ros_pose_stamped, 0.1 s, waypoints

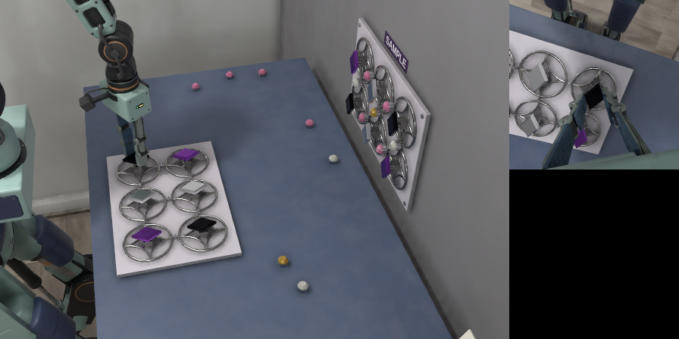R 306 97 68, 0 0 -100, -54 84 0, 31. Base. Camera 339 -1037 1010, 15 73 -67, 98 -22 -1
pose: {position: {x: 0.3064, y: 0.0970, z: 0.0682}, orientation: {x: 0.281, y: -0.960, z: -0.001, w: 0.002}}
gripper: {position: 0.0313}
base: {forward: 0.0000, left: 0.0000, turn_left: 0.000}

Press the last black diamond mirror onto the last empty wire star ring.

pose: {position: {x: 0.3063, y: 0.0970, z: 0.0645}, orientation: {x: 0.277, y: -0.961, z: -0.001, w: 0.002}}
gripper: {position: 0.0215}
base: {forward: -0.0002, left: -0.0002, turn_left: 0.000}
